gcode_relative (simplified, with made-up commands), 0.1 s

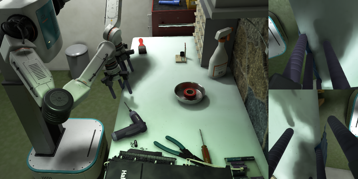R 477 -118 13, 23 -4 -97, -75 -64 -15, 85. L 483 81 12, 25 1 -97, 97 0 25, 42. Camera 690 -1130 808, -12 79 -61, 99 9 -7

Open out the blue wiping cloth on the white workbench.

T2 G91 G1 X0.0 Y0.0 Z0.0 A0.0 B0.0 C0.0 S41.8
